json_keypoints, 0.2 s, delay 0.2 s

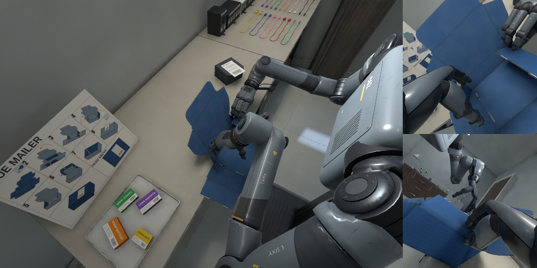R 424 -115 886, -1 67 -75, 0 75 67, 19, tips 17 29 123, 25 64 124, 6 64 124, -14 60 121. L 375 78 920, -24 0 -97, -97 4 24, 84, tips 17 2 125, 28 -97 126, 6 -100 125, -17 -99 121. Base. Camera 271 418 1565, 31 -45 -84, -85 -52 -4
{"right": {"points": [425.0, -194.8, 975.2, 423.7, -129.4, 872.7, 423.7, -100.4, 898.6], "thumb": [17.2, 28.7, 122.9], "index": [25.1, 64.3, 124.4], "middle": [5.6, 63.9, 124.3], "ring": [-13.7, 60.0, 120.9]}, "left": {"points": [404.1, 78.4, 1036.2, 324.3, 80.3, 932.4, 425.5, 76.5, 907.1], "thumb": [16.6, 2.4, 124.6], "index": [28.1, -96.7, 126.4], "middle": [5.6, -100.3, 124.8], "ring": [-17.3, -99.3, 120.8]}, "base": [0.0, 0.0, 0.000]}

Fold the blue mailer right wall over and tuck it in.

{"right": {"points": [425.1, -194.7, 973.9, 423.8, -129.3, 871.6, 423.8, -100.8, 896.8], "thumb": [17.2, 27.7, 122.9], "index": [25.3, 61.6, 124.4], "middle": [5.6, 62.7, 124.3], "ring": [-13.9, 58.2, 121.0]}, "left": {"points": [391.0, 8.9, 1012.0, 330.8, 10.0, 901.3, 406.2, 9.7, 886.9], "thumb": [17.6, -16.5, 125.9], "index": [28.1, -89.9, 127.3], "middle": [5.6, -93.9, 124.8], "ring": [-17.7, -98.8, 120.8]}}
